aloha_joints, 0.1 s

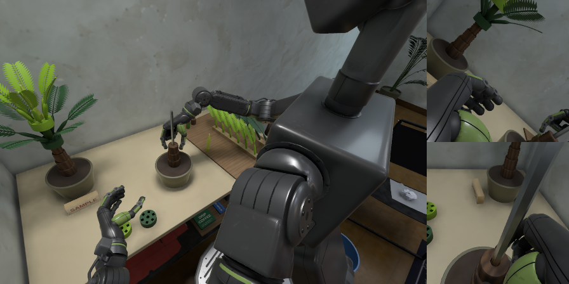R joints 44 25 -49 97 62 -67 19, 471 6 187, -26 31 -92, 78 63 -1, 28, tips 15 17 124, 15 76 125, 6 44 65, -10 43 58, -22 40 52. L joints -25 58 -6 106 -1 27 133, 395 254 207, 25 -97 -8, -97 -24 -2, 58, tips 15 -11 124, 21 -83 126, 4 -83 125, -13 -84 122, -28 -85 109. Torso joints 448. Base. Camera 28 416 745, 40 -64 -66, -80 -60 9
[-0.443, 1.010, -0.113, 1.851, -0.014, 0.470, 2.314, 0.60, 0.015, -0.011, 0.124, 0.021, -0.083, 0.126, 0.004, -0.083, 0.125, -0.013, -0.084, 0.122, -0.028, -0.085, 0.109, 0.768, 0.434, -0.855, 1.692, 1.078, -1.167, 0.324, 0.29, 0.015, 0.017, 0.124, 0.015, 0.076, 0.125, 0.006, 0.044, 0.065, -0.010, 0.043, 0.058, -0.022, 0.040, 0.052, 0.448, 0.000, 0.000, 0.000]

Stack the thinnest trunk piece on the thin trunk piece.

[-0.443, 1.010, -0.113, 1.851, -0.014, 0.470, 2.313, 0.60, 0.015, -0.010, 0.124, 0.022, -0.083, 0.125, 0.004, -0.083, 0.125, -0.012, -0.084, 0.121, -0.028, -0.085, 0.109, 0.769, 0.435, -0.855, 1.693, 1.078, -1.167, 0.324, 0.32, 0.015, 0.015, 0.124, 0.015, 0.078, 0.125, 0.006, 0.044, 0.072, -0.010, 0.041, 0.063, -0.021, 0.040, 0.057, 0.448, 0.000, 0.000, 0.000]
